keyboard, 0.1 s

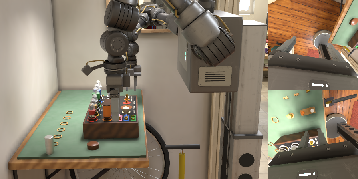R -25 527 1792, 0 100 -1, 100 0 0, 30. L -61 370 1023, 0 100 0, -1 0 100, 110. Base. Camera 644, 0 29 96, 100 2 0

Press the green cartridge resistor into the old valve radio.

R> d2 f6 w23
